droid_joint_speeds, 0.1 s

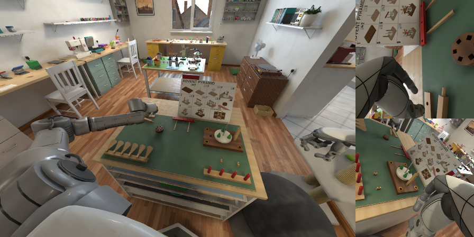R joints 75 84 -75 115 107 -45 -17, 603 -301 241, 0 0 -100, 52 85 0, 6, tips 17 35 123, 18 67 124, 7 47 80, -11 44 71. L joints 19 72 -38 102 28 -41 8, 648 543 82, 28 51 -81, -86 52 3, 13, tips 15 -30 134, 16 -71 136, 7 -47 81, -11 -43 71. Torso joints 722. Base. Camera 129 40 648, 66 35 -66, 47 -88 0

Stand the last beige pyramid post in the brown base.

[0.00, 0.00, 0.00, 0.00, 0.00, 0.00, 0.00, 0.94, 0.000, 0.000, 0.000, 0.000, 0.000, 0.000, 0.000, 0.000, 0.000, 0.000, 0.000, 0.000, 0.04, -0.53, 0.11, -0.19, -0.91, -1.09, 0.77, 0.87, 0.000, 0.000, 0.000, 0.000, 0.000, 0.000, 0.000, 0.000, 0.000, 0.000, 0.000, 0.000, 0.000, 0.000, 0.000, 0.00]
